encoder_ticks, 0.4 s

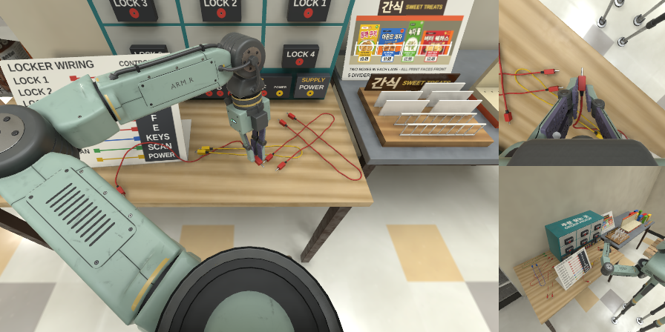R joints -62 101 84 117 -113 -90 85, 616 -14 104, -15 -11 -98, -62 78 0, 12. Torso joints 605. Base. Head 0 53. Camera 230 0 566, 60 0 -80, 0 -100 0
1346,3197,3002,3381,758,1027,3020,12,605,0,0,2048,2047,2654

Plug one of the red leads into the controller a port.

1349,3254,2986,3266,737,1028,2860,0,605,0,0,2048,2047,2654
